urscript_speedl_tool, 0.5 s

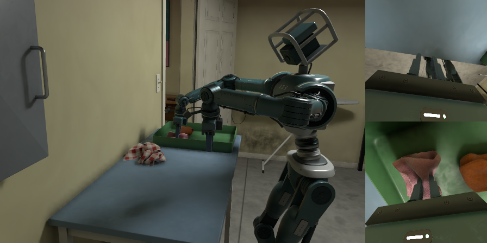R -19 522 1706, -11 99 1, 24 1 97, 16. L 109 380 1114, 3 99 17, 21 -17 96, 26. Base. Camera 561, 0 25 97, 100 -2 0

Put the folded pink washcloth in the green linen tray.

speedl(in_tool([0.012, -0.059, -0.126, 0.36, -0.01, 0.03]), a=5) # right
rq_move(234) # right
speedl(in_tool([0.000, 0.000, 0.000, 0.00, 0.00, 0.00]), a=5) # left
rq_move(195) # left
set_base([0.000, 0.000, 0.000])
